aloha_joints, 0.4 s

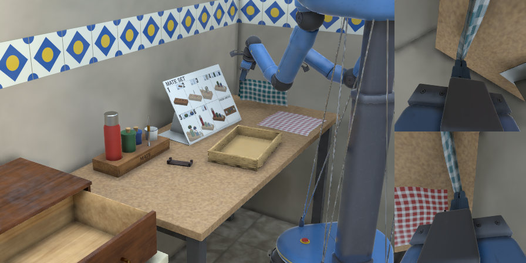R joints -43 26 91 -11 -95 -22, 528 146 153, 40 11 -91, 82 -48 30, 2. L joints 11 24 95 -1 -95 -130, 636 333 157, 40 10 -91, -82 49 -31, 2. Torso joints 690. Base. Camera -1914 1069 866, 92 -18 -36, -19 -98 0
[0.199, 0.415, 1.665, -0.022, -1.653, -2.266, 0.02, -0.754, 0.456, 1.588, -0.195, -1.664, -0.391, 0.02, 0.690, 0.000, 0.000, 0.000]

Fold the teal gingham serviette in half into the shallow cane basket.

[0.149, 0.220, 2.077, 0.062, -1.749, -1.942, 0.02, -0.733, 0.314, 1.925, -0.352, -1.785, -0.742, 0.00, 0.690, 0.000, 0.000, 0.000]
